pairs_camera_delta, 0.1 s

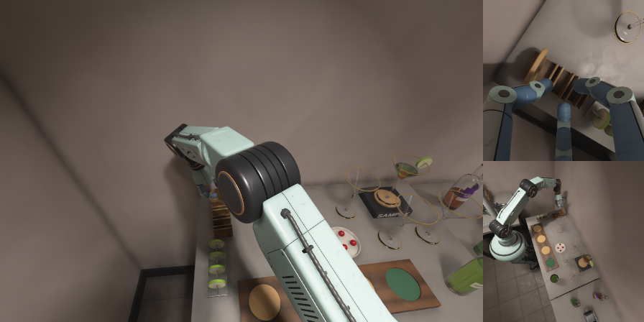R -83 103 791, 33 63 70, 21 67 -71, 30, tips 0 -23 147, 20 11 147, -19 12 147. Base. Camera 751, 0 -75 -66

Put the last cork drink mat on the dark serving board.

position x=-20 y=-10 z=+32 rotation rx=+2.6 ry=-2.7 rz=+3.6 grip=+1 thumb thumb_x=+0 thumb_y=+1 thumb_z=+1 index index_x=+0 index_y=+0 index_z=+0 middle middle_x=+0 middle_y=+0 middle_z=+0 | base forward=+0 left=+0 turn_left=+0.0
